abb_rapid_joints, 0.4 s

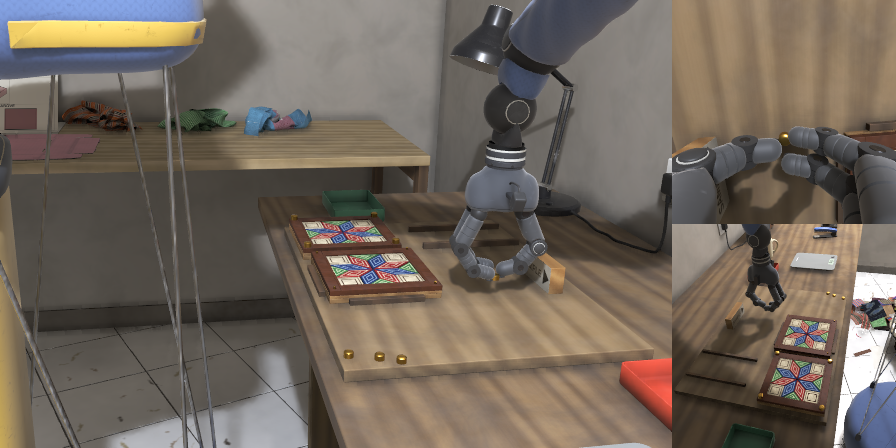R joints 78 24 -114 101 -63 -17 3, 634 -57 56, 0 0 -100, -96 30 0, 3, tips 0 -14 159, 15 14 160, -15 8 159. Torso joints 879. Camera 3 -1044 497, 33 89 -30, 94 -34 3
MoveAbsJ [77.7,24.1,-114.3,101.5,-63.3,-16.8,3.1], vmax, fine, tool0;
g_MoveTo 2.5;
Set_thumb [0.0,-14.0,158.6];
Set_index [15.2,13.6,160.5];
Set_middle [-15.2,8.4,159.0];
Set_torso [879.3];

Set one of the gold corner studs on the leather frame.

MoveAbsJ [76.2,21.2,-114.3,108.8,-66.3,-21.4,13.2], vmax, fine, tool0;
g_MoveTo 0.0;
Set_thumb [0.0,-10.8,156.9];
Set_index [15.2,9.6,158.5];
